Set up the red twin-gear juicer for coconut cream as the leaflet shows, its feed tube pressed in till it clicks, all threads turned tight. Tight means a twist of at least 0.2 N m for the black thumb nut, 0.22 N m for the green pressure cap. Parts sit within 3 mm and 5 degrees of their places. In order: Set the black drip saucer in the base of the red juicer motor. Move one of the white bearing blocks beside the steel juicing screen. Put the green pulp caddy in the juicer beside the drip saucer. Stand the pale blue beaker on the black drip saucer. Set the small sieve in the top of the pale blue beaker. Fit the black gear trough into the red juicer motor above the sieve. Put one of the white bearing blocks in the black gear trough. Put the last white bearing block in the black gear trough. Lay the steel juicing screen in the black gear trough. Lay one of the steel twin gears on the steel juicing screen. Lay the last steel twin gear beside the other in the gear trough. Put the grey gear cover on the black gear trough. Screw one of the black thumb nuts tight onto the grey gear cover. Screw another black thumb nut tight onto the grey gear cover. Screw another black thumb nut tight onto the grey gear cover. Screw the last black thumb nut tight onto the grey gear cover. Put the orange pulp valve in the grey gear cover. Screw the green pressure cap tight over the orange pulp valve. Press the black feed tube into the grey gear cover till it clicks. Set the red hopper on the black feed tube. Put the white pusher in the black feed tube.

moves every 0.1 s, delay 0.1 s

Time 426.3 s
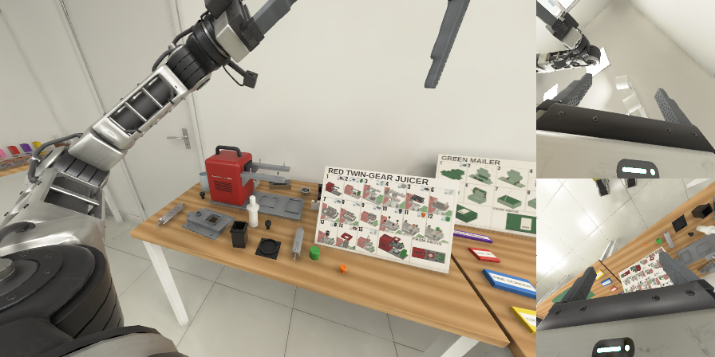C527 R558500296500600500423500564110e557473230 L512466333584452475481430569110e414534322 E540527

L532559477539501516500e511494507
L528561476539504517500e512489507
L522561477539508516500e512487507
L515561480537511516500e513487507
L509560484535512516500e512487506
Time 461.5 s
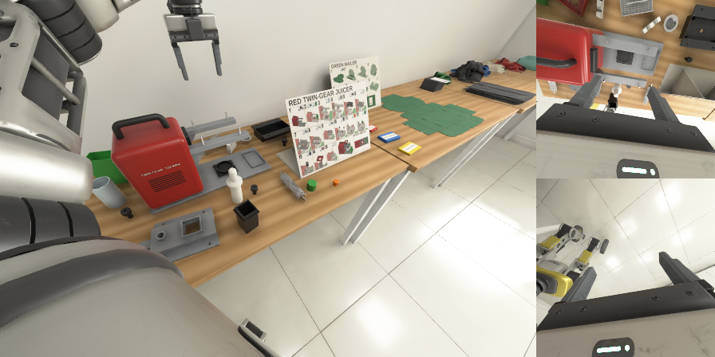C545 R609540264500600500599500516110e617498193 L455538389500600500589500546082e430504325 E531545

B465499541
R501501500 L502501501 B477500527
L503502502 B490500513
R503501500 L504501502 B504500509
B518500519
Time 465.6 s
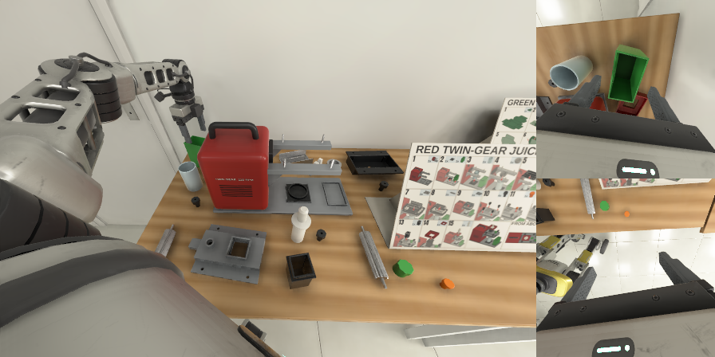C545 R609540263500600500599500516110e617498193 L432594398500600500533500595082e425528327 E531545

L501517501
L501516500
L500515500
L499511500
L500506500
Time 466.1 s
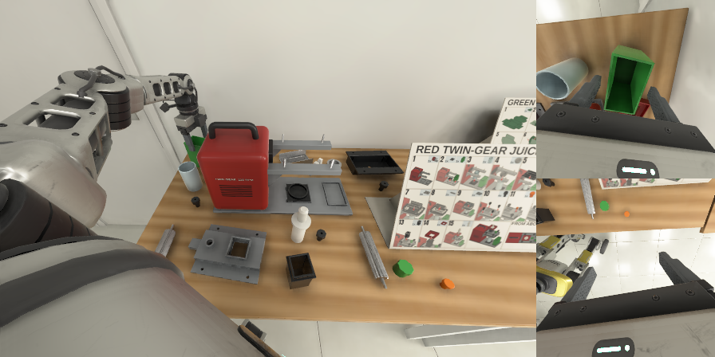C545 R609540263500600500599500516110e617498193 L432602399500600500533500595082e426531328 E531545

hold
hold
L500500500500500500460
L500500500500500500460
L500500500499500500460
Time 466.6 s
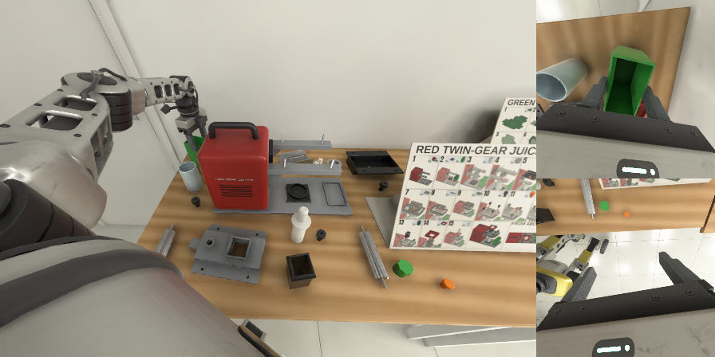C545 R609540263500600500599500516110e617498193 L432602399500600500533500595057e427532328 E531545

L500500500500500500490
L500500500500500500490
L500500500500500500490
L500500500
hold
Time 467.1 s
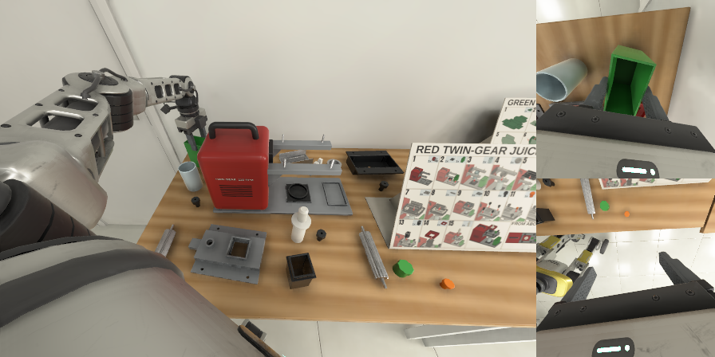C545 R609540263500600500599500516110e617498193 L432602399500600500533500594057e427532328 E531545

hold
L500487500
L500471500
L501457499
L502449498500501500500e495475498
L507443497500502499500
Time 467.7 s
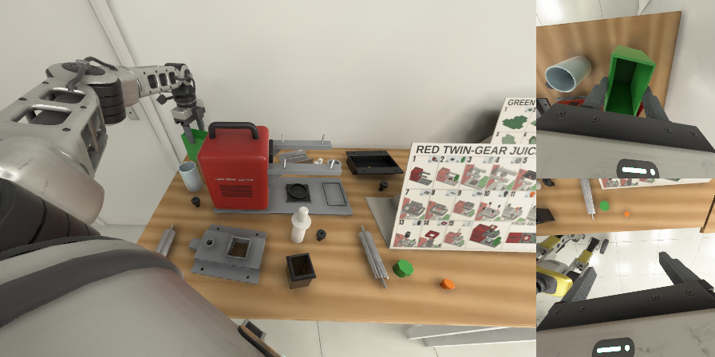C545 R609540263500600500599500516110e617498193 L433586398500600500533500594057e424524327 E531545

L511439495500502499500
L513439493499503500500
L514439491499504500500
L515439491500504500500
L516439490500504500500
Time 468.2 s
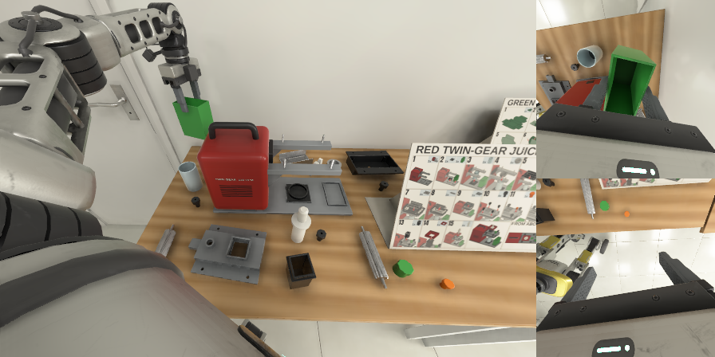C545 R609541263500600500599500516110e617498193 L438556395500600500538500592057e425511325 E531545

L517440489500504500500
L521443486500505500500
L529450481500508500500
L537458475500511500500e508478492
L543466471500514500500e506480492
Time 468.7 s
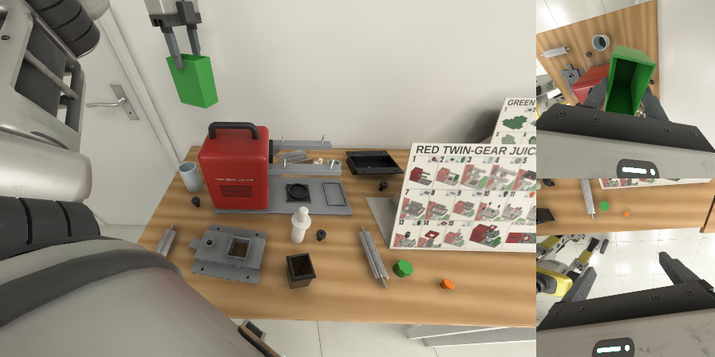C545 R609540263500600500599500516110e617498193 L453524385500600500551500586057e432498323 E531545

L547472469500515500500e507484494
L551478469499516500500e511487496
L553485470499517500500e515484496
L556491471500518500500e518484495
L557496473500518500500e523488498
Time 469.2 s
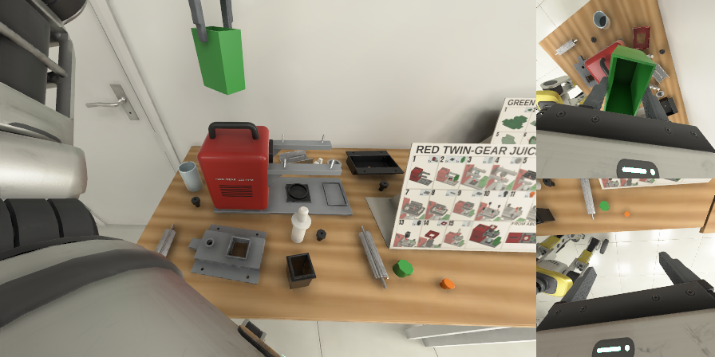C545 R609540263500600500599500516110e617498193 L478514371500600500572500569057e438489320 E531545

L559500477500518499500e530493501
L560503481499519499500e536496502
L560507484499519500500
L560512486500518500500
L560519489500517499500
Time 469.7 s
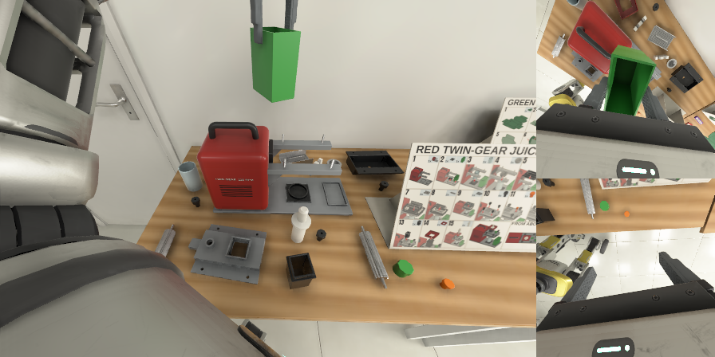C545 R609540263500600500599500516110e617498193 L510515360499600499591501540057e458487321 E531545

L558523492500516499500
L557525494500515500500
L556525494501514500500
L551525495501512499500
L545524496501510499500
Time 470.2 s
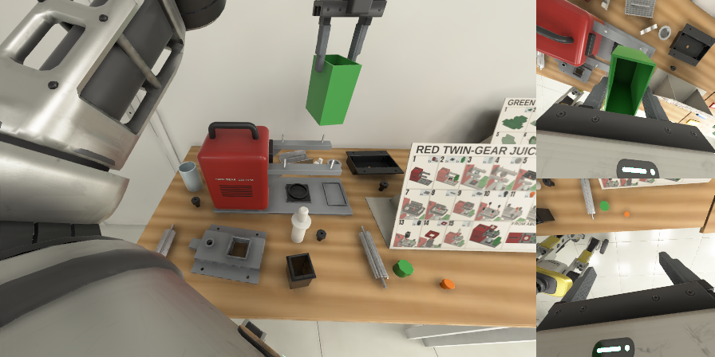C545 R609540263500600500599500516110e617498193 L541528356500600500599501513057e485495318 E531545

L540529496500509500500
L535541495500508500500
L526552497501506500500
L514558499
L505561500
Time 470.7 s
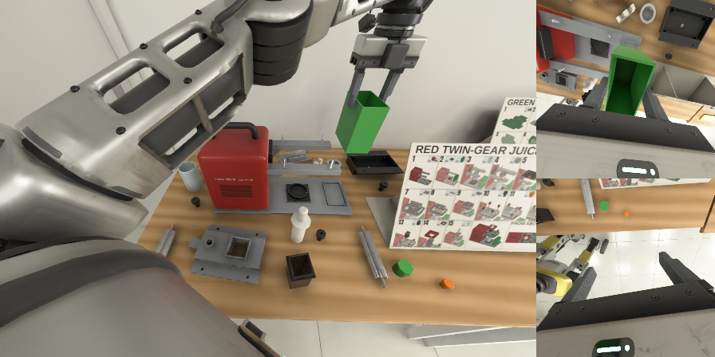C545 R609540263500600500599500516110e617498193 L559550354500600500600500498057e499509315 E531545

L501562500
L500562500
L500562500
L500556499
L499545499
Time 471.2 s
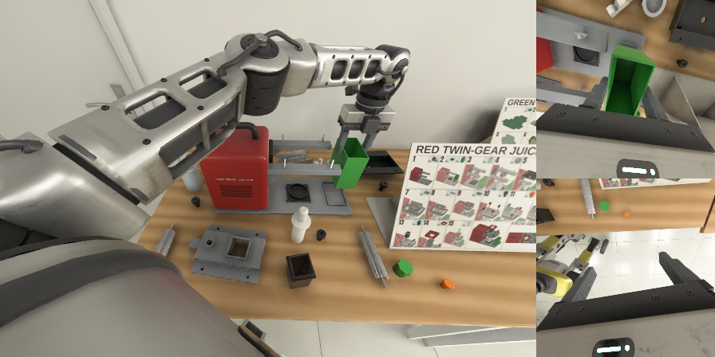C545 R609540263500600500599500516110e617498193 L560584354500600500600500499057e496523321 E531545

L499529500
L500512501
hold
L500499499
hold
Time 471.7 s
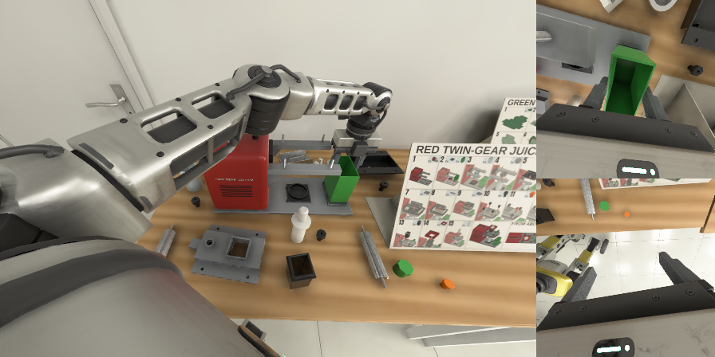C545 R609540263500600500599500516110e617498193 L560594353500600500600500499057e496528321 E531545

hold
hold
hold
L500501501500501500500
L499503501500501499500
L499505500
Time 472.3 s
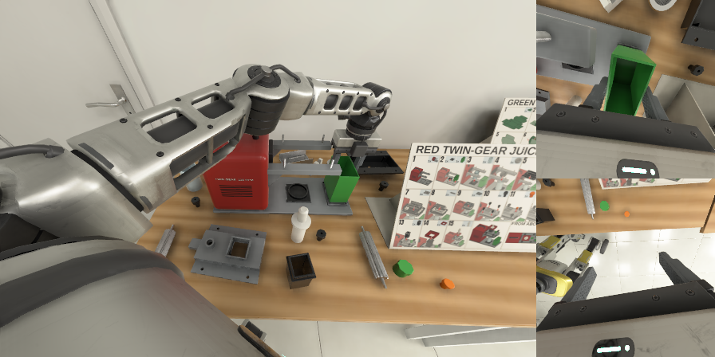C545 R609540263500600500599500516110e617498193 L559595354501600500600499498057e496528321 E531545

L499506500
L500507500
L500506500
L500504500
hold
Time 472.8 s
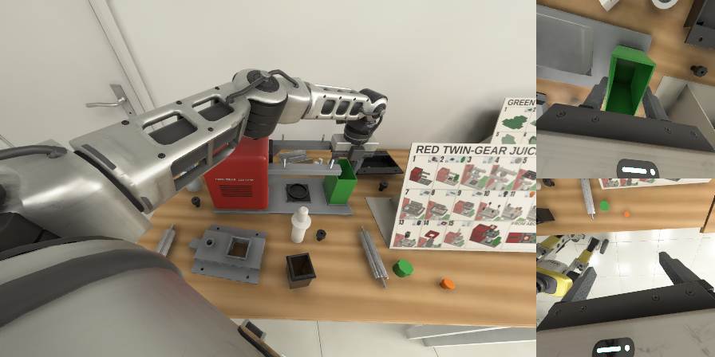C545 R609540263500600500599500516110e617498193 L559598354501600500600499498057e496529321 E531545

hold
L500500500500500500513
hold
hold
hold
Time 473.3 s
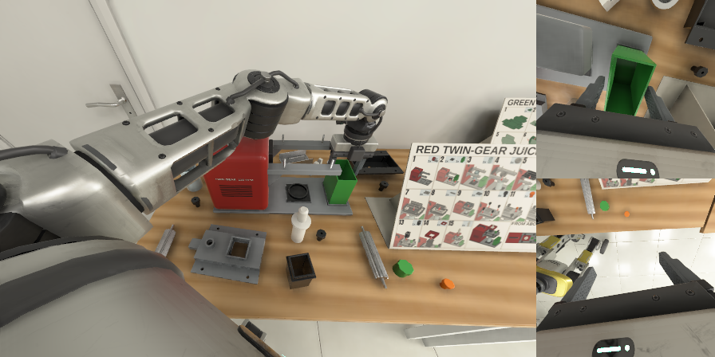C545 R609540263500600500599500516110e617498193 L559598354501600500600499498070e496529321 E531545

L500498500
L500487500
L499474499
L497460497
L493451494
L487447489
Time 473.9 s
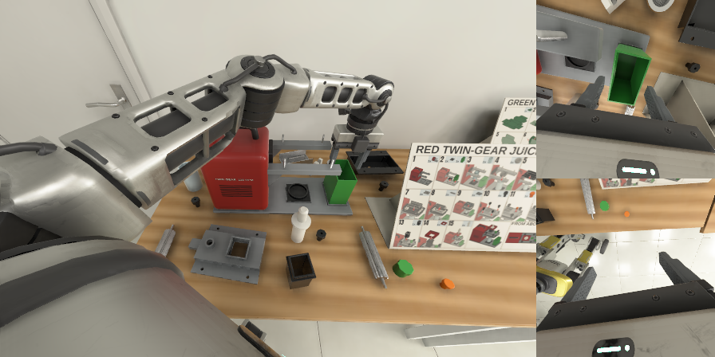C545 R609540263500600500599500516110e617498193 L559585353501600500600499498070e492520323 E531545

L482448484499499500512
L477450479
L473454476
L470458473e464469501
L468463471500499501500e464471498
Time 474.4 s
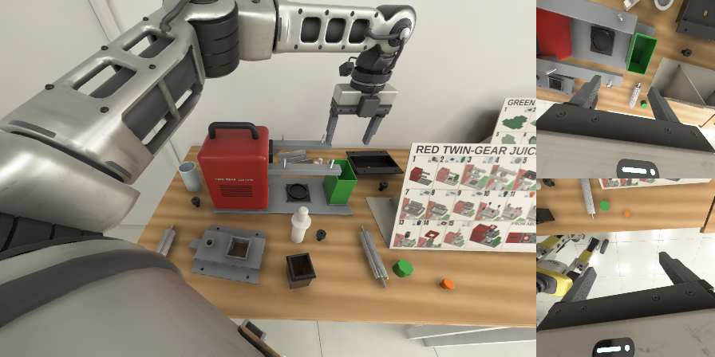C545 R609540263500600500599500516110e617498193 L547558343501600500600499499082e474502326 E531545

L469474473
L474486477499499500500
L481503483
L488514489
L495513495499500501500
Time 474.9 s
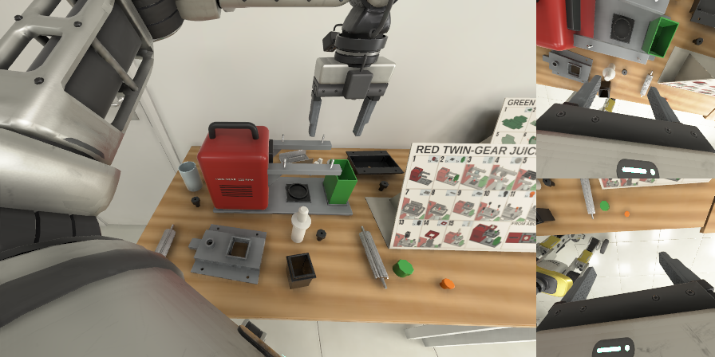C545 R609540263500600500599500516110e617498193 L533551330501600500600499500082e460497326 E531545

hold
hold
hold
B499500499
B492500491
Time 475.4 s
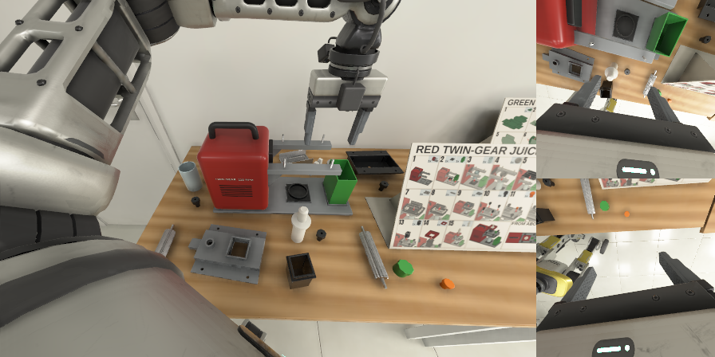C545 R609540263500600500599500516110e617498193 L533553330501600500600499500082e460497326 E531545

B479500476
B464501459
R499499495 L500498496 B451502446
B443503437
B441504433
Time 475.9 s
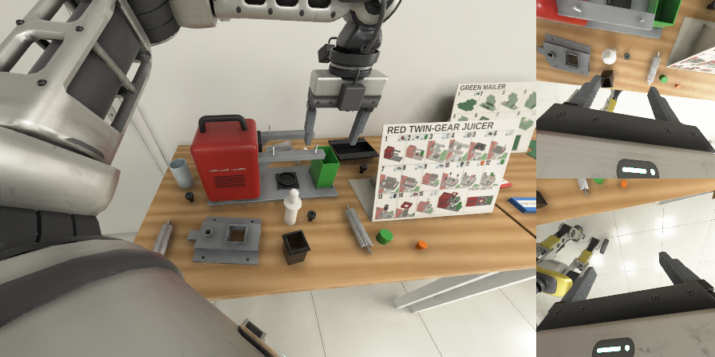C545 R609540263500600500599500516110e619498199 L533553330500600500600500500082e459497328 E531545

R500499500 B443504434
B448503441
B457502452
B471501467
R500501503 B486501483
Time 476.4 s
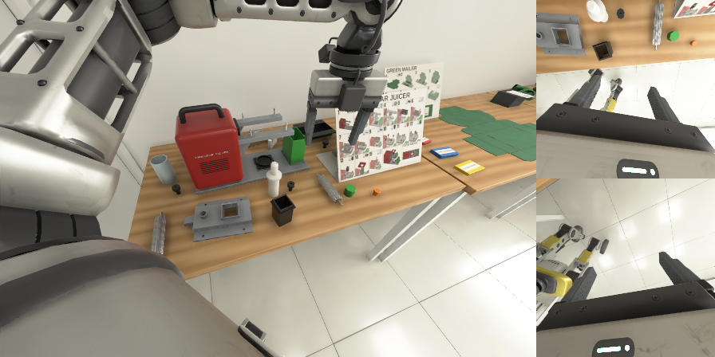C545 R609540263500600500599500516110e618498195 L533552330501600500600499500082e461497327 E531545

L500502503 B502500491
B517500484
B530499468
B542498452
B551497441
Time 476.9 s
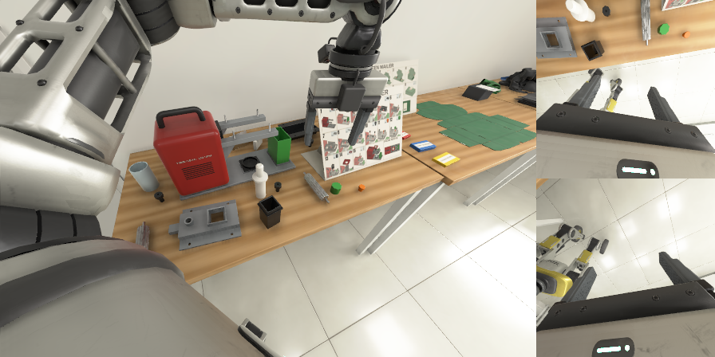C545 R609540263500600500599500516110e617498193 L533553330501600500600499500082e457497323 E531545

B558497434
R501500500 B561496430
L501500500 B561496430
B557496434
R500500499 B550497442
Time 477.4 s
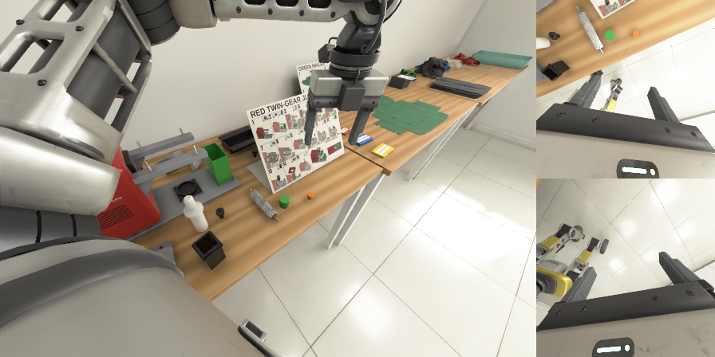C545 R609540263500600500599500516110e617498192 L533553330500600499600500500082e460497326 E531545

B541498453
B529499466
B515499481
R498499499 L498499499 B504500496
R498499499 B500500508
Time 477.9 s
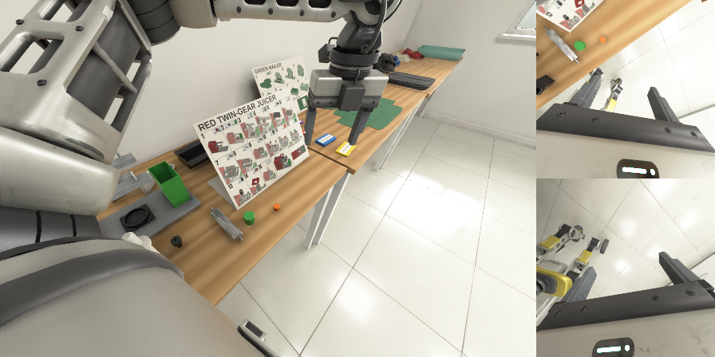C545 R609540263500600500599500516110e617498192 L533553330500600500600500500082e461497327 E531545

B502500516
B504500523
R501501502 L500501501 B506500530
B508500537
B509501544
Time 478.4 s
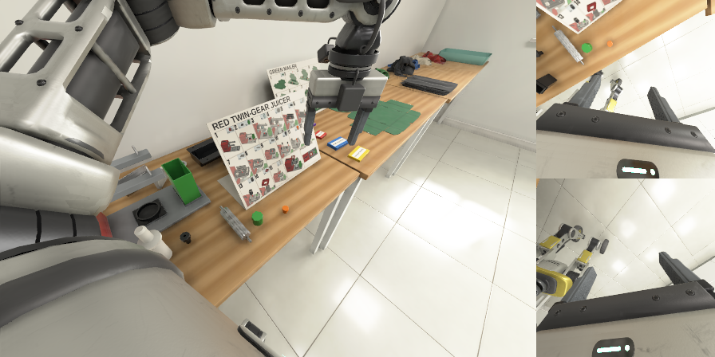C545 R609540264500600500599500516110e616498191 L533553330501600500600499500082e462497327 E531545

R500500501 L500500501 B510501551
B511501557
B512500562
R500500501 B512500567
B513501572
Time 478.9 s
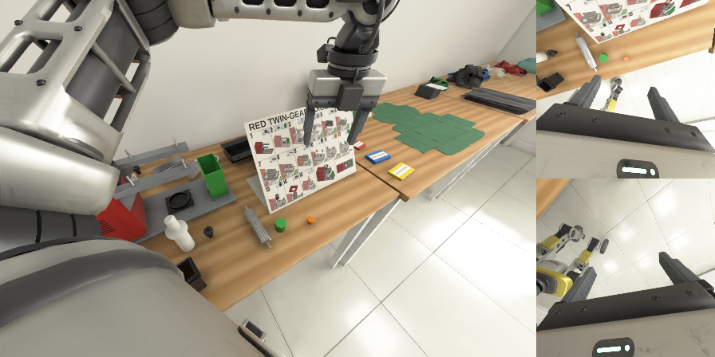C545 R609540264500600500599500516110e617498193 L532553330501600500600499500082e460497326 E531545

L499500500500499500500 B514501576
B515501578
B515501581
B515502583
R499500500 B515502584
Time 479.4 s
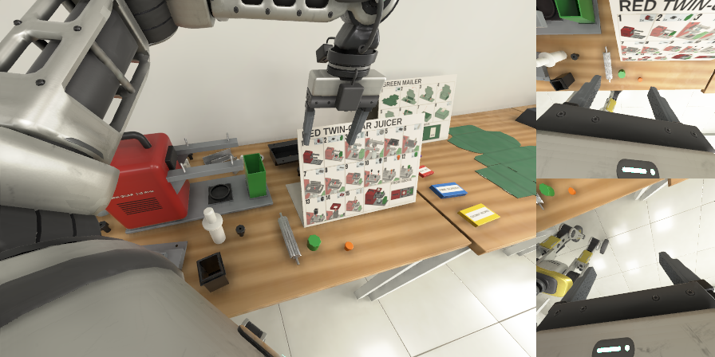C545 R609540264500600500599500516110e617498193 L532553330501600500600499501082e460497326 E531545

B515501583
B515501583
B515501582
B515501580
B514501577
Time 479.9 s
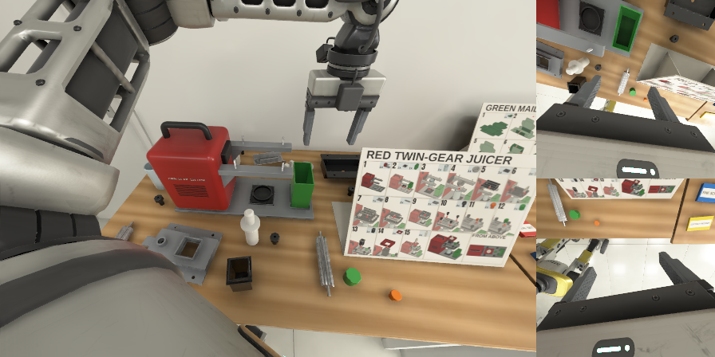C545 R609540264500600500599500516110e617498193 L532553330501600500600499501082e460497326 E531545

B514501574
B513501570
B512501565
B511500560
B510500554
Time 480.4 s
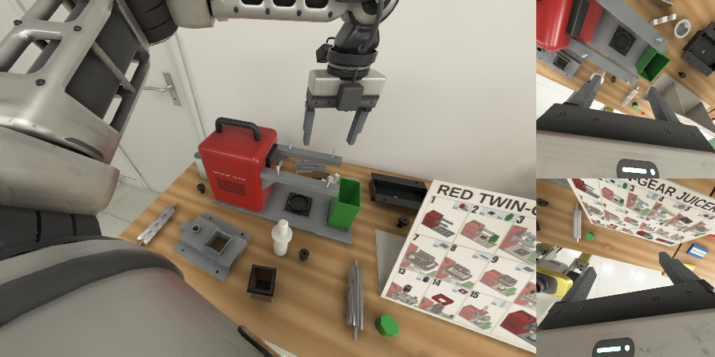C545 R609540264500600500599500516110e616498190 L532553330501600500600499501082e462497326 E531545

B509500548
R500500499 B507501541
B506500534
L501500499 B505500526
R501500499 B504500519
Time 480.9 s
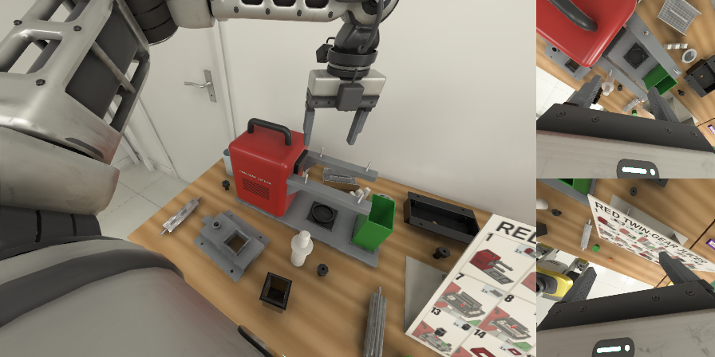C545 R609540264500600500599500516110e617498192 L533553330501600500600499501082e461497326 E531545

L501500500500501500500 B502500511
L500500500
hold
hold
R500500500
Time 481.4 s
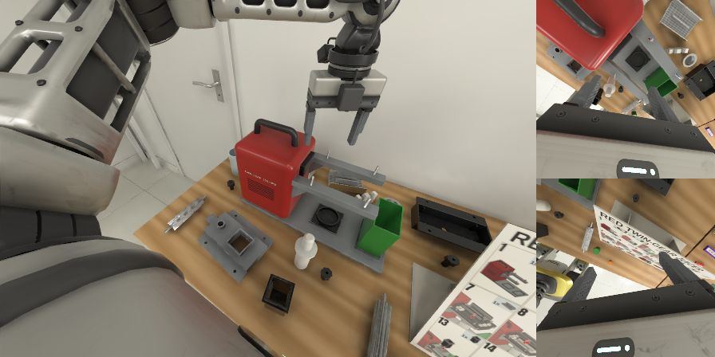C545 R609540263500600500599500516110e617498193 L533553330501600500600499500082e460497326 E531545

hold
hold
L499491500
L497484503500499500500
L487485513500496500500
L475491523500492500500
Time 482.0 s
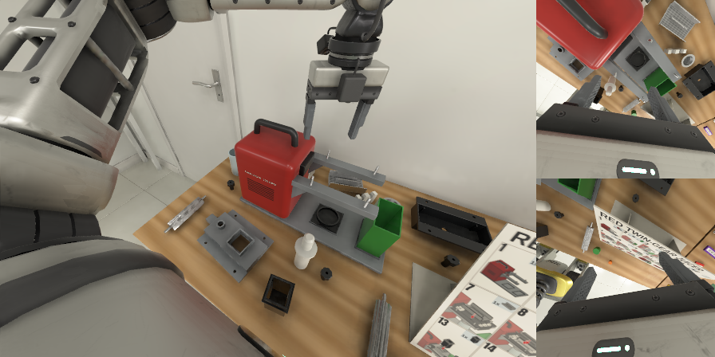C545 R609540263500600500599500516110e617498193 L530548332501600500600499503082e458496326 E531545

L463498534500488500500
L456502540500486500500
L453502543500484501500
L453501543500483501500
L453504543500482501500e472507497
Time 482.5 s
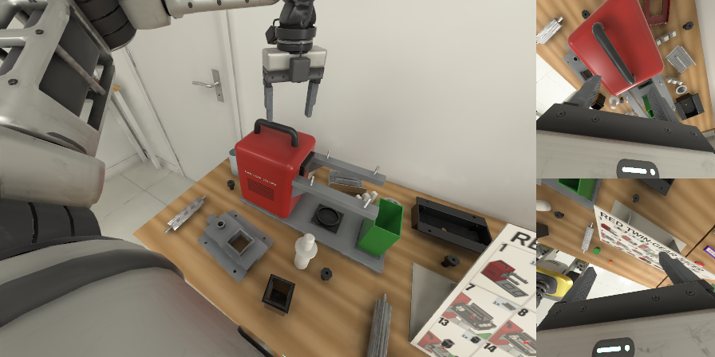C545 R609540263500600500599500516110e617498193 L507548353501600500596500529082e440500326 E531545

L454509542500483500500e476508497
L456517540501484500500
L459526538501484501500
L462535535500486501500
L466542532500488500500
